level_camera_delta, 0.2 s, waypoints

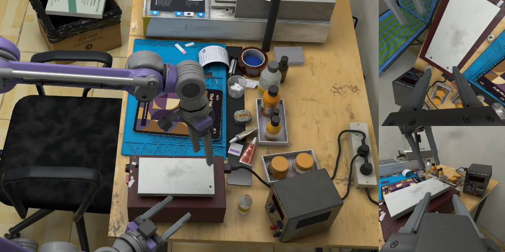R 28 1299 659, 65 23 73, 73 10 -68, 50. L 90 1259 794, 19 96 -20, -55 27 79, 48. Camera 1455, 4 82 57, 100 -4 0

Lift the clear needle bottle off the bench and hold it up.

R502504503492497492500 L543527477519521491500
